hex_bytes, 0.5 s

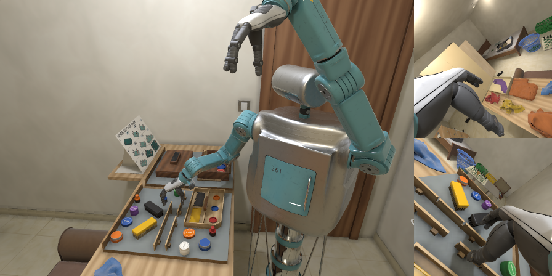R -171 761 1001, 0 100 1, -100 0 9, 69, tips 15 5 124, 24 89 126, 6 89 126. L 83 74 564, -13 98 -15, 65 20 73, 96, tips 15 12 123, 21 -106 124, 4 -106 125. Base. Camera 847, 0 39 92, 100 1 0

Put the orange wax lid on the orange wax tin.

CCA4CA84A7F78085D3474800800800800800800800800800800800800800800800000800800800800800800800800800800800800
